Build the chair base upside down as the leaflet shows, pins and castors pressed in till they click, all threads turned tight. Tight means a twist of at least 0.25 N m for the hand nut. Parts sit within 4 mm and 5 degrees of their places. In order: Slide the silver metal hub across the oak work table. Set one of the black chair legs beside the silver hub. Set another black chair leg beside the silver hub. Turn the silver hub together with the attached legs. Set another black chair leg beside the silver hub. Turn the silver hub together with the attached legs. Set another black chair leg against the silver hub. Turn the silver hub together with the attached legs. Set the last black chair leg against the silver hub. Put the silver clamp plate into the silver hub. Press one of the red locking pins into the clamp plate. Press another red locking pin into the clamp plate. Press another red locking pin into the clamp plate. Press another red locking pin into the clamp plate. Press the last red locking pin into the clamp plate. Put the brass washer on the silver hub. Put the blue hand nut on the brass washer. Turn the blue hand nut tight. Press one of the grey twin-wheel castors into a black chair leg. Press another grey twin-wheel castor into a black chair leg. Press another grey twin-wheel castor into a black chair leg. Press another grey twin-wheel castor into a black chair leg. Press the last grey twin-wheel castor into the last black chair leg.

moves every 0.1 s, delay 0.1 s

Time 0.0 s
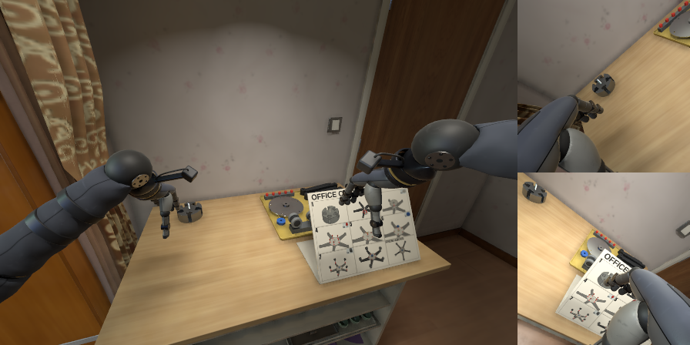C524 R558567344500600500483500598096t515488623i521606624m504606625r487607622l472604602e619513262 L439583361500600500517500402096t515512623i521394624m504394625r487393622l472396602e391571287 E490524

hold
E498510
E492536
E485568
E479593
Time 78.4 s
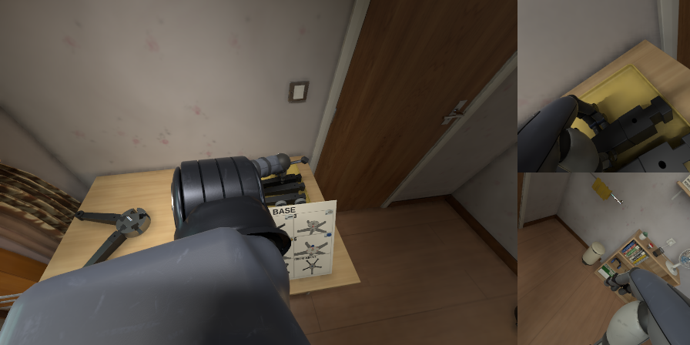C548 R621559191500600500595500531096t515488623i521606624m504606625r487607622l472604602e549505118 L528683409512599491513489401026t515472624i523431625m506432625r490458556l478458551e463610342 E572548

L484446494500494500500
L468453488500488500500e467482497
L453467482499483501500e462488486
L443482479499479500500e462497475
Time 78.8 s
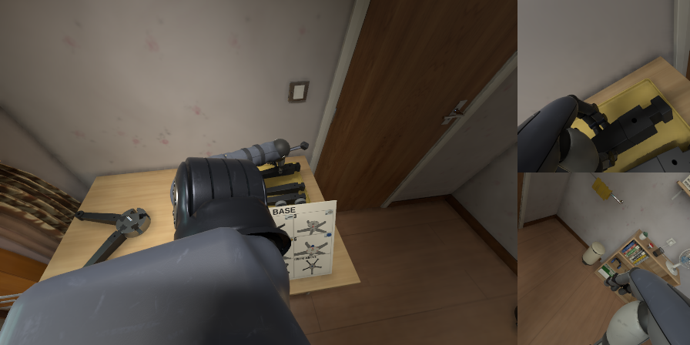C548 R621559191500600500595500531096t515488623i521606624m504606625r487607622l472604602e549505119 L519662405513599493526490404026t515472624i523431625m506432625r490458556l478458551e448602341 E572548

L439492478499477500500e464502467
L438497476500476501500t503465485m500519492r500499500e468503463
L438499475500475501500e472503461
L439500473500474500500e475504460
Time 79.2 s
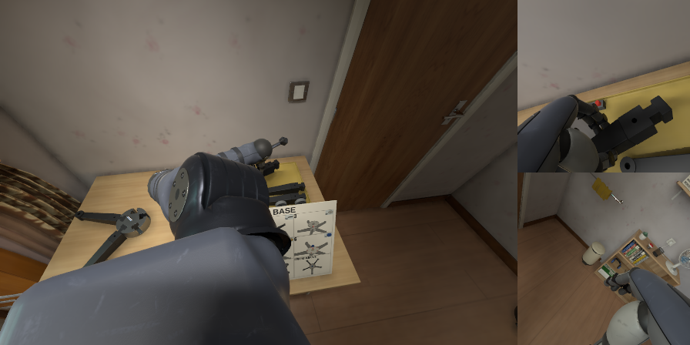C548 R621559191500600500595500531096t515488623i521606624m504606625r487607622l472604602e549505118 L497658397515599497552490415026t515472624i523431625m506432625r490458556l478458551e437603330 E572548

L440500471499474500500e478504459
L441500469499473501500e482503458
L441500469500472501500e485501458
L442500468500472501500e488501458
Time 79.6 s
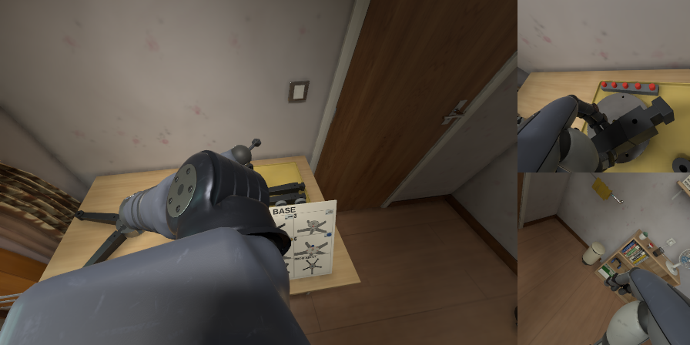C548 R621559191500600500595500531096t515488623i521606624m504606625r487607622l472604602e549505119 L472658386515599502580489441026t515472624i523431625m507432625r490457556l478458551e427604312 E572548

L443500467500472501500e490500458
L444500466500472500500e493499460
L444500466499472500500e495498461
L445500465499472500500e497498463
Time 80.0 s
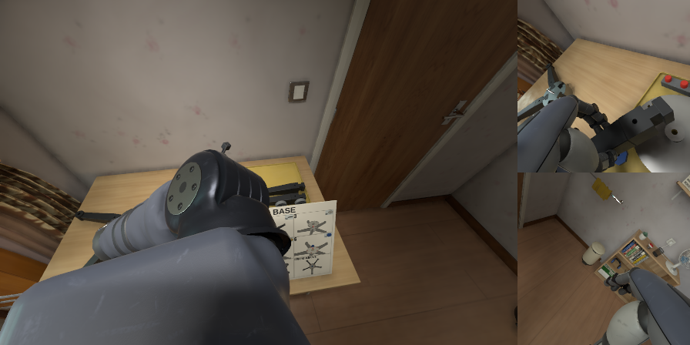C548 R621559191500600500595500531096t515488623i521606624m504606625r487607622l472604602e549505119 L447658372513599508597489478026t514472624i523431625m507432625r490457556l478458551e422604294 E572548

L446499464500473501500e499497465
L447499463500474501500e500496466
L448500462499474500500e501495469
L449500460499475500500e502494470
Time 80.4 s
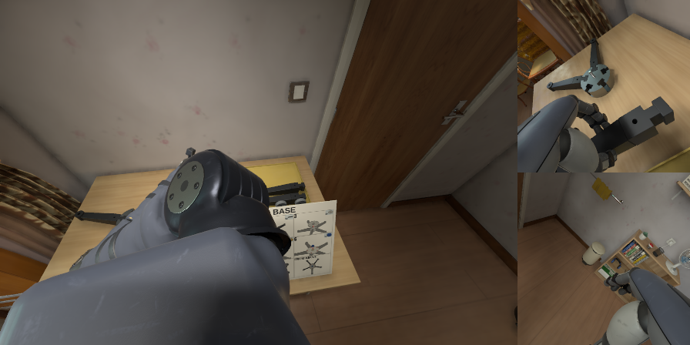C548 R621559191500600500595500531096t515488623i521606624m504606625r487607622l472604602e549505119 L421658355508599513597489522026t514472624i523431625m507432625r490457556l478458551e422602275 E572548

L450501459500476501500e497487472
L452505459500478501500e487472478
L453510460500479500500e481463484
L459519465500481500500e483467494
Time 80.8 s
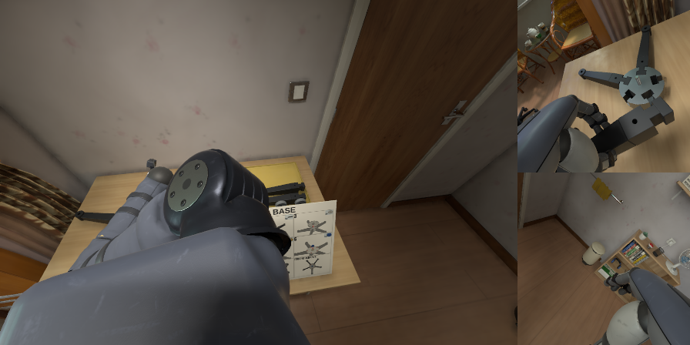C548 R621559191500600500595500531096t515488623i521606624m504606625r487607622l472604602e549505119 L402660340504599514585489551026t514472624i523431625m507432625r490457556l478458551e420596267 E572548

L468527473499484500500e490482500
L481529484499491500500e495495506
L493526493e499503507
L499515498t504466486i498519494
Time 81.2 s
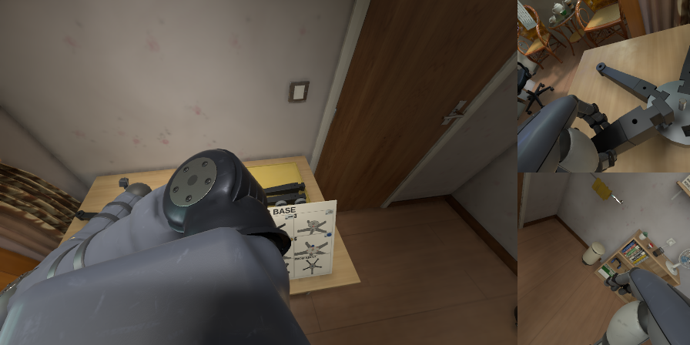C548 R621559191500600500595500531096t515488623i521606624m504606625r487607622l472604602e549505119 L388670329501599515572489569026t514472624i523431625m507432625r490457556l478458551e415588266 E572548

hold
hold
hold
L501500501499499501500
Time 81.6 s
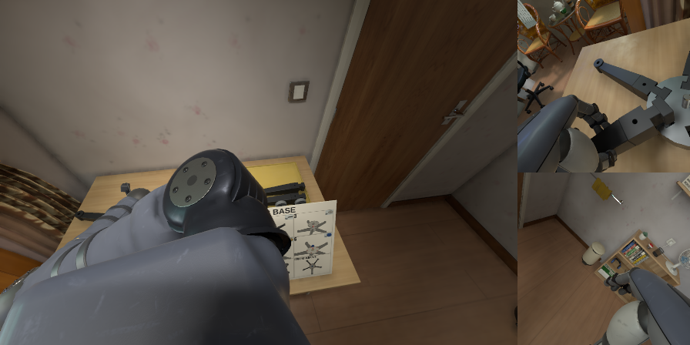C548 R621559191500600500595500531096t515488623i521606624m504606625r487607622l472604602e549505119 L387674328501599514572490569026t514473624i523432625m507432625r490457556l478458551e415589267 E572548

L502500501498498501500e504508502
L502500502498499501500e506511502
L502500501498499501500e505510502
L502502500498499501500e505510502
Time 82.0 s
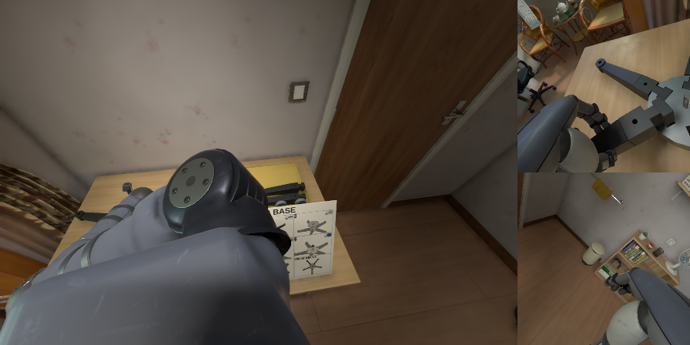C548 R621559191500600500595500531096t515488623i521606624m504606625r487607622l472604602e549505118 L388675328499599512571492570026t514473624i523432625m507432625r490457556l478458551e417592268 E572548

L500503499e505509500
L500504500
L500504500
L500504500
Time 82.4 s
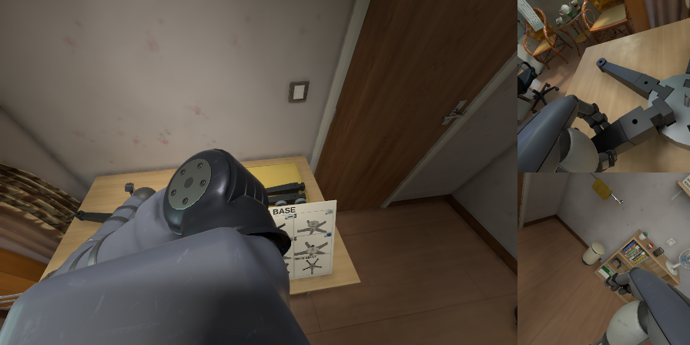C548 R621559191500600500595500531096t515488623i521606624m504606625r487607622l472604602e549505119 L388676328498599511570494571026t514473624i523432625m507432625r490457556l478458551e418595269 E572548

L500504500e505507498
hold
hold
hold
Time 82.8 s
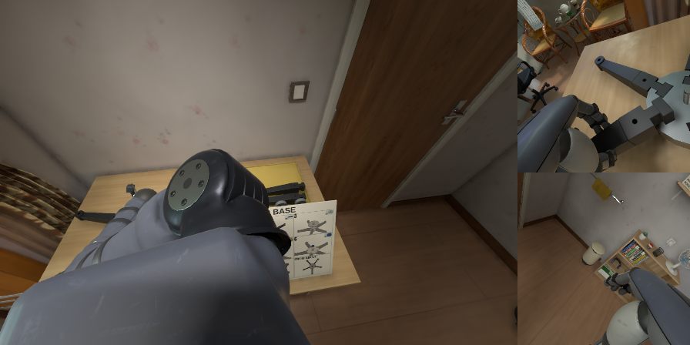C548 R621559191500600500595500531096t515488623i521606624m504606625r487607622l472604602e549505119 L388678328498599511570493571026t514473624i523432625m507432625r490457556l478458551e420597268 E572548

Lt505467487
L500500500
L499503500499500499500
L499506501
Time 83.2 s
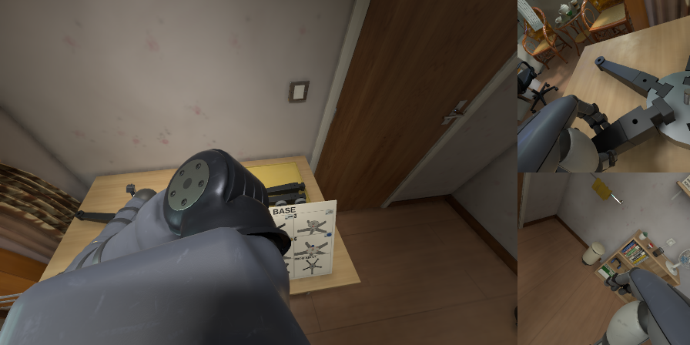C548 R621558191500600500595500531096t515488623i521606624m504606625r487607622l472604602e549505119 L388678328498599511570494571026t515473624i523432625m507432625r490457556l478458551e420597268 E572548

L500508501499500499500
L500510500
L500510500i498517494m498517492
L500509500m498517493
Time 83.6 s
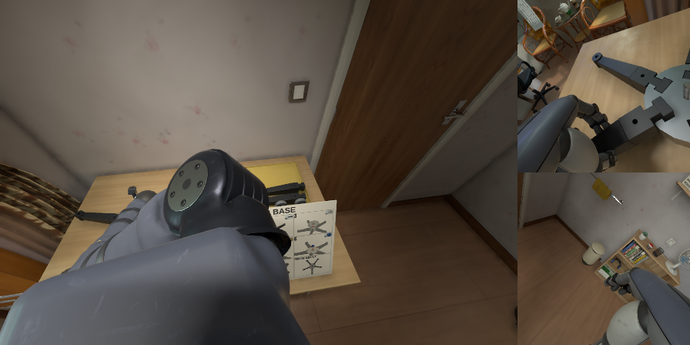C548 R621558191500600500595500531096t515488623i521606624m504606625r487607622l472604602e549505119 L388682328500600509570494571026t515473624i523432625m507432625r490457556l478458551e420599270 E572548

L500507500
L500506500
L500505499501500501500
L501505499
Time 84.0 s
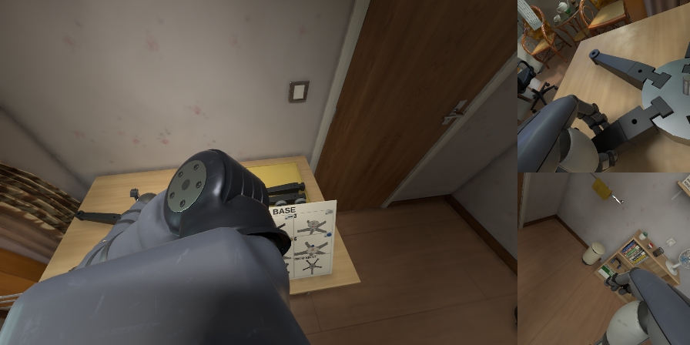C548 R621559191500600500595500531096t515488623i521606624m504606625r487607622l472604602e549505119 L388685329500600510570494571026t515473624i523432625m505432625r490457556l478458551e421600271 E572548

L501503499501500501500t505465486i499518494m500518492
hold
hold
hold
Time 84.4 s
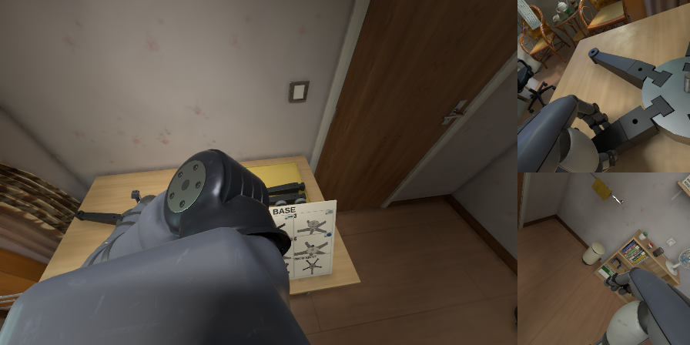C548 R621559191500600500595500531096t515488623i521606624m504606625r487607622l472604602e549505119 L388686328498599511571493571027t515474624i524432625m506432625r490457556l478458551e422601271 E572548

L500500500t503474491i498513496m499513495
Lt501491498i499505499m500505499
Lt500501500i500499500m500499500
Lt500502500i500498500m500498500
Lt500503500i500497500m500497500
Lt500503500i500496500m500496500
Lt500513500i500488500m500488500r500501502l500501501
Lt500519500i500481500m500481500r500502506l501502505
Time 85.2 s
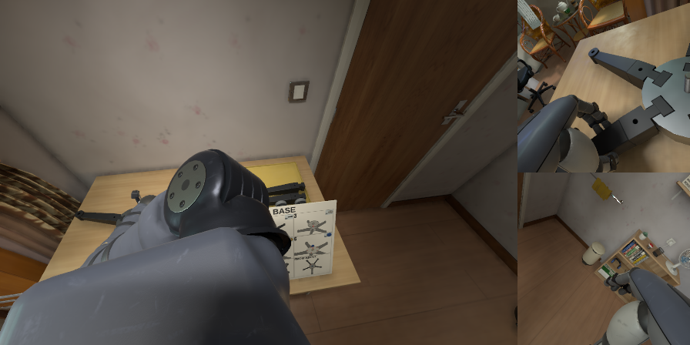C548 R621559191500600500595500531096t515488623i521606624m504606625r487607622l472604602e549505119 L388686328498599511571493571034t515477624i524428625m506428625r490457556l478458551e422601271 E572548

Lt500524500i500475500m500476500r500501504l500501504
Lt500523499i499479500m500477500r500501503l500501503
Li499489500m500486500r500500502l500500502
Li499495500
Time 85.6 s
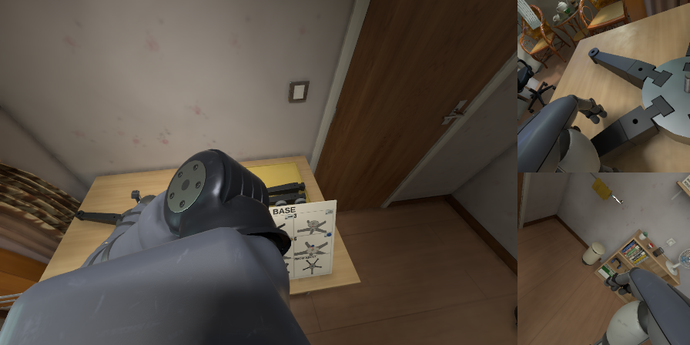C548 R621559191500600500595500531096t515488623i521606624m504606625r487607622l472604602e549505119 L388686328498599511571493571085t515502624i524401625m506403626r490459561l478460555e422601271 E572548

Lr500500502l501500502
Lm500499500r500500502
Lr500500502l500500502
Lr500500502l500500502
L499498500
L498485501
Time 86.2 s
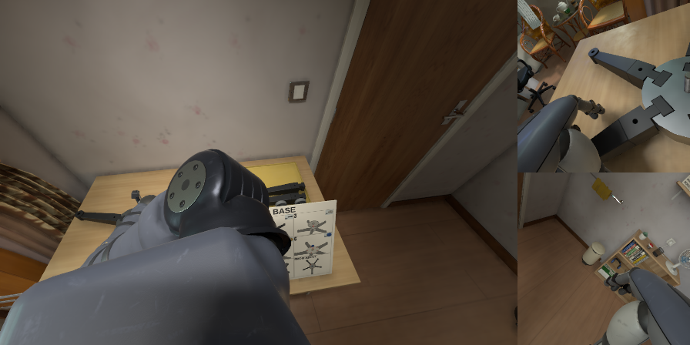C548 R621559191500600500595500531096t515488623i521606624m504606625r487607622l472604602e549505119 L388686328498599511571493571096t515510623i523397625m506396626r490459565l478460559e422601271 E572548

L496471503499501500500r500501501
L485464512498506500500e490485502
L472464523496512499500e493493511
L462472531495515499500e495500523
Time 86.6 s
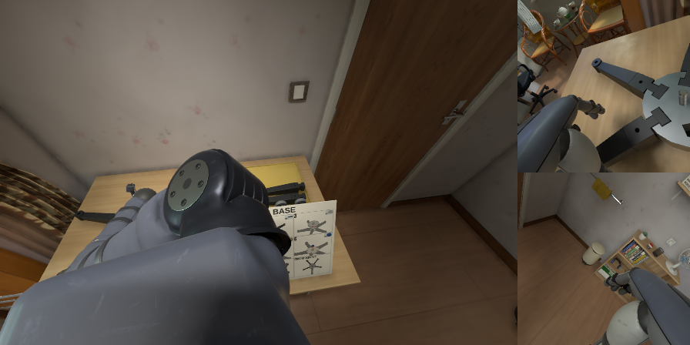C548 R621559191500600500595500531096t515488623i521606624m504606625r487607622l472604602e549505119 L385676331498600510573494568096t515510623i523397625m506396626r490460566l478460560e419597270 E572548

L458483534495516500500e495502531
L459492534495514501500e495499536
L464498530496512501500e499503536
L474506521498508501500e506509528
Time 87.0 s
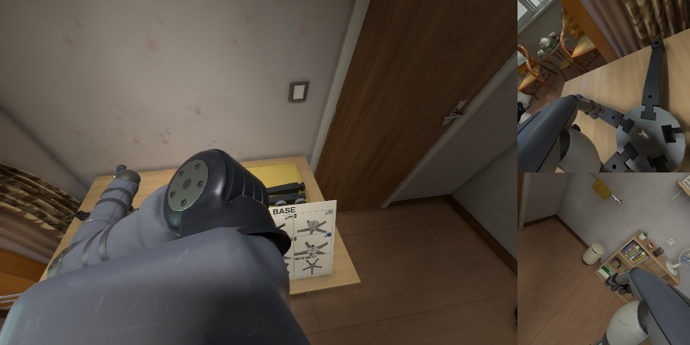C548 R621559191500600500595500531096t515488623i521606624m504606625r487607622l472604602e549505119 L369668344501600502586498551096t515510623i523397625m506396626r490460566l478460560e417597282 E572548

L485512512499504501500e509513520
L494510505e507509510
hold
hold
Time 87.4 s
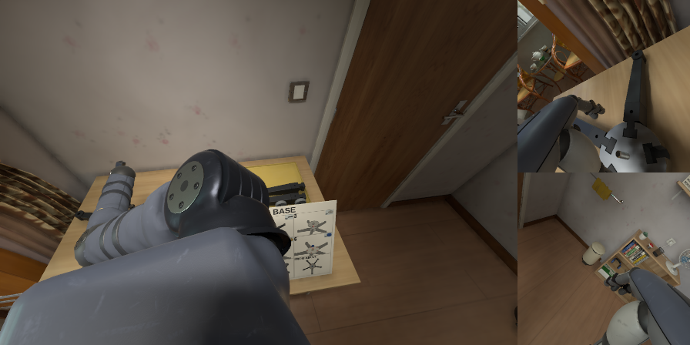C548 R621559191500600500595500531096t515488623i521606624m504606625r487607622l472604602e549505119 L361671350501600500590500544096t515510623i523397625m506396626r490460566l478460560e419600292 E572548

hold
hold
hold
L500501500
L500501501
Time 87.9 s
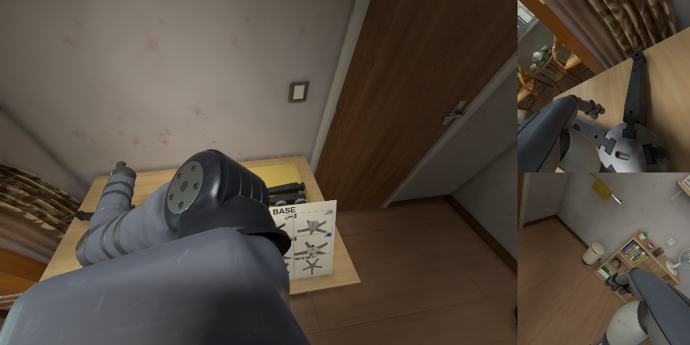C548 R621559191500600500595500531096t515488623i521606624m504606625r487607622l472604602e549505119 L361671350500600500590500544096t515510623i523397625m506396626r490460566l478460560e420601292 E572548

hold
hold
hold
L500511499
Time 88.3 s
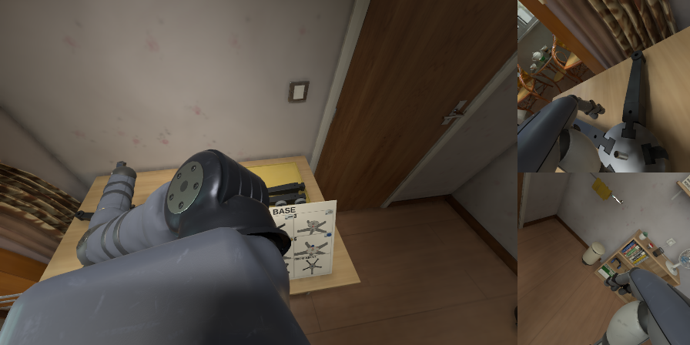C548 R621559191500600500595500531096t515488623i521606624m504606625r487607622l472604602e549505119 L361671350500600500590500544096t515510623i523397625m506396626r490460566l478460560e420601292 E572548

L500521498500501500500
L500526499
L499525500
L500522500
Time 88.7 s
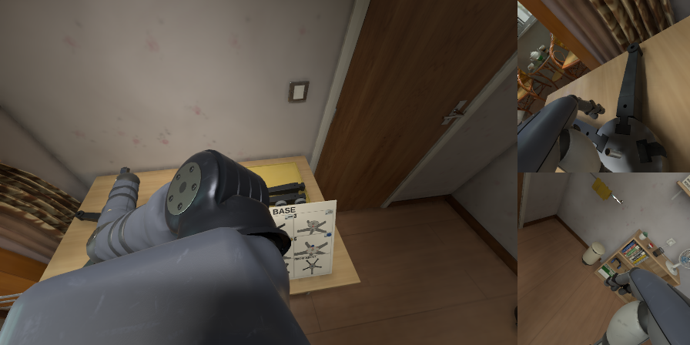C548 R621559191500600500595500531096t515488623i521606624m504606625r487607622l472604602e549505119 L361681350500600500590500543096t515510623i523397625m506396626r490460566l478460560e422604296 E572548

L500516500
L500509500
hold
hold
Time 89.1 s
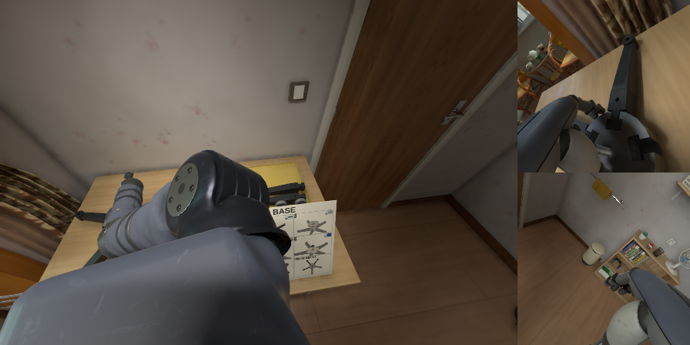C548 R621559191500600500595500531096t515488623i521606624m504606625r487607622l472604602e549505119 L361686350500600500590500543096t515510623i523397625m506396626r490460566l478460560e424605298 E572548

hold
Lt500492501i500506500m500508500
Lm500510500
Lt500497501i500505500m500504500
Lt500497501i501502500
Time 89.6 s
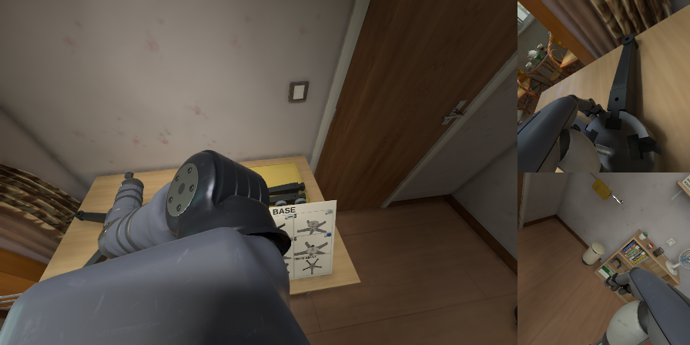C548 R621559191500600500595500531096t515488623i521606624m504606625r487607622l472604602e549505119 L361686350500600500590500543088t515506624i523403625m506404626r490460566l478460560e424605298 E572548

Lt500485502i500505501m500504500r500500499l501500499
Lt501467501i499514502m500514499r500500497l501500498
Lt502451497i499521501m500522498l501500497
Lt503452496i499522501r500500497
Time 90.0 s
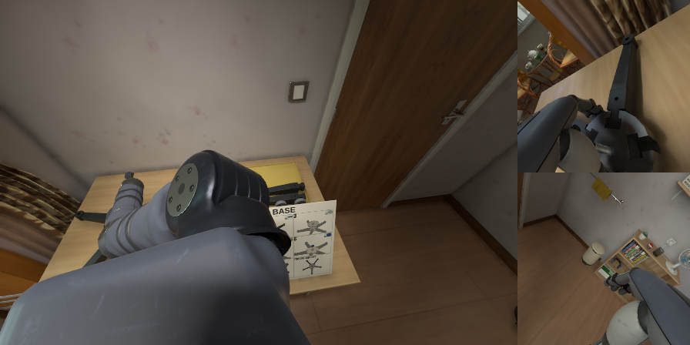C548 R621559191500600500595500531096t515488623i521606624m504606625r487607622l472604602e549505119 L361686350500600500590500543083t515503625i524405626m506405625r490460564l479460558e424605298 E572548

L498500499500505500500i499523500m500521497r500500497l501500498
L497500500500513500500t502455496m500521498r500500497l500500498
L497500502500522500500t501456496i499522501m500520498r500500497l500500498
L497500504500528500500t497457496m501519498r500500497l500500498
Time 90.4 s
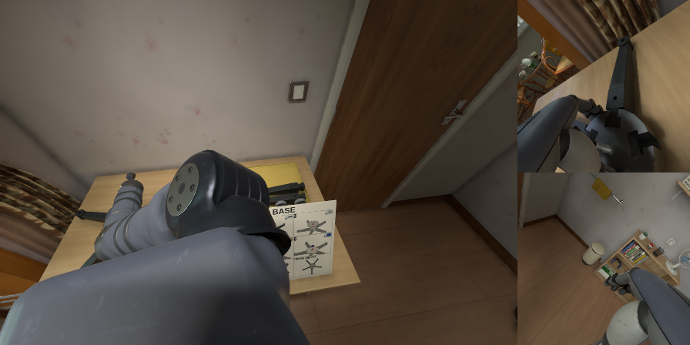C548 R621559191500600500595500531096t515488623i521606624m504606625r487607622l472604602e549505119 L361686350500600500596500528082t521502625i523404626m505406625r490460561l479460555e423605294 E572548

L498500505501532500500t493459496i500521500r500499497l500499498
L500500505501534500500t492460497i500522501m502518498l500499498
L501500505501535500500t492461497i500521501r500499498l500499498
L501500505500536500500t493463498i500520501m502517499r500499498l500499498
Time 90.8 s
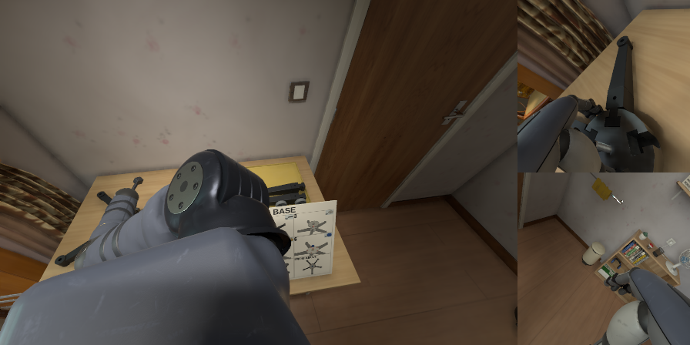C548 R621559191500600500595500531096t515488623i521606624m504606625r487607622l472604602e549505119 L361686352500600500599500488082t518502625i523404626m505405625r490460558l478459553e421603286 E572548

L501500505500535500500t495464498i500519501
L502500505501533500500r500499499e486479495
L503501505501530499500r499498500
L503501504500526499500i499520501m501519498
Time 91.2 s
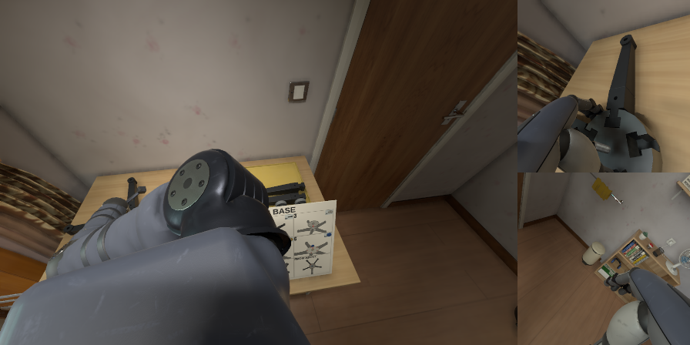C548 R621559191500600500595500531096t515488623i521606624m504606625r487607622l472604602e549505119 L361686354500600500582500443083t515502625i524404626m506404625r490459556l478458551e416596282 E572548

L502500502500519500500
L501500501
L500500500500503500500
L501500500
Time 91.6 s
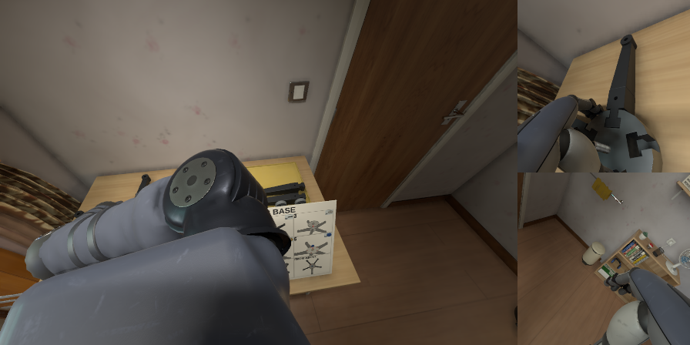C548 R621559191500600500595500531096t515488623i521606624m504606625r487607622l472604602e549505119 L361686355500600500568500427083t515502624i524404626m506405625r490457556l478458551e412588284 E572548

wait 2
Lt498482501i500509501m500509500
Lt501500500i500500501m500500501
Lt500501500i500498500m500499500
Lt500502500i500498500m500497500
Lt499503501i500497500m500497500
Lt500504500i500497500m500495500r500501502l500501501
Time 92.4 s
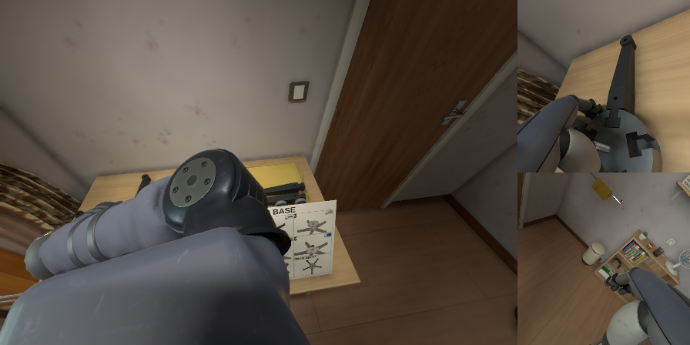C548 R621559191500600500595500531096t515488623i521606624m504606625r487607622l472604602e549505119 L362686355500600500568500426089t515505624i524401626m506402626r490457556l478458551e412588284 E572548

Li500497500r500502504l500501504
Lt500503499r500501503l500501503
L500492500t500504499r501503504l501501505
L500477500t500504499r501502504e499495483
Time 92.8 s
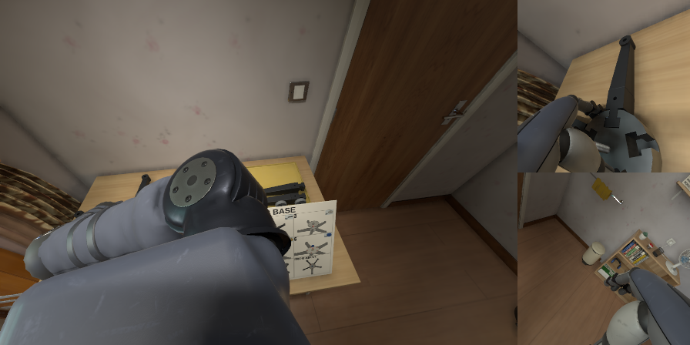C548 R621559191500600500595500531096t515488623i521606624m504606625r487607622l472604602e549505119 L362686355500600500567500426094t515507625i524398625m506397626r490459560l478460554e412587284 E572548

L500467500l500500503e501498475
L500468499t500499500r500500502l500500502e503499477
L500477499r500500502e502499486
L500489500r499499502l501501502e501499494
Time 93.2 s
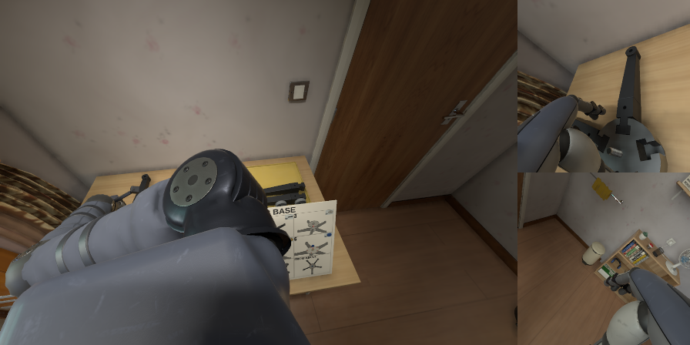C548 R621559191500600500595500531096t515488623i521606624m504606625r487607622l472604602e549505119 L362675355500600500568500426096t515510624i524398626m506397626r491461564l478460558e412587276 E572548

Le500500499
hold
hold
L508498514500501500500t500490501i500506500m500508500e504510505
